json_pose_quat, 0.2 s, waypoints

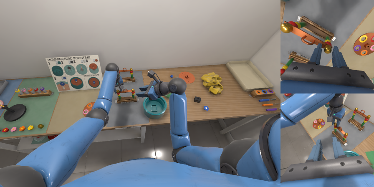R 477 -48 350, 39 66 -64, 86 -50 0, 33. L 643 107 159, 0 0 -100, -33 95 0, 33. Base. Camera 101 -8 891, 56 -6 -83, -11 -99 0
{"right": {"position": [0.477, -0.048, 0.350], "rotation": [0.211, -0.785, -0.451, -0.368], "gripper": 0.033}, "left": {"position": [0.643, 0.107, 0.159], "rotation": [0.001, -0.166, 0.986, 0.000], "gripper": 0.033}, "base": [0.000, 0.000, 0.000]}

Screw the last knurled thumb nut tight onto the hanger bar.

{"right": {"position": [0.477, -0.049, 0.349], "rotation": [0.211, -0.784, -0.453, -0.368]}, "left": {"rotation": [0.001, -0.383, 0.924, 0.001]}}
